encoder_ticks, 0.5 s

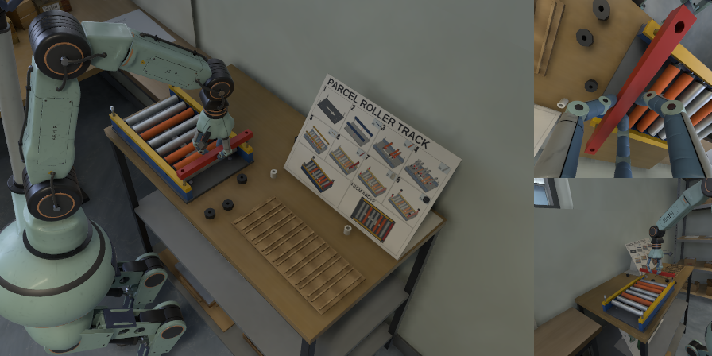R joints 1 2 113 7 56 -112, 377 18 114, -4 10 -99, -29 95 10, 30, tips 0 -19 148, 22 13 148, -22 13 148. Torso joints 138. Base. Camera 83 -930 1108, 28 60 -75, 90 -43 0
2059,2066,3339,2127,2683,774,30,0,-19,148,22,13,148,-22,13,148,138,0,0,2048

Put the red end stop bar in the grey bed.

2059,2076,3350,2129,2661,771,15,0,-11,145,20,9,147,-19,8,147,138,0,0,2048
